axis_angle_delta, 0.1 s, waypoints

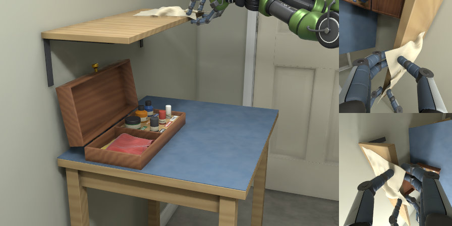R 570 -142 385, 77 12 -62, -64 13 -76, 15, tips 0 -12 146, 12 20 146, -12 20 146. L 576 -7 383, 82 -9 -56, 57 14 81, 15, tips 0 13 146, 12 -19 147, -12 -20 147. Base. Camera 160 1500 559, 30 -89 -33, -95 -32 0

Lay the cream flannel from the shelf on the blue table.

right position: -0.2 0.0 0.7; rotation: 0.59 0.80 -0.08 0.6; gripper: 1.4; thumb: 0.0 0.1 0.0; index: 0.0 0.0 0.0; middle: 0.0 0.0 0.0
left position: -0.3 0.0 0.9; rotation: -0.55 0.83 -0.10 0.1; gripper: 1.4; thumb: 0.0 -0.2 0.0; index: 0.0 0.0 0.0; middle: 0.0 -0.1 0.0
base: 0.0 0.0 0.0
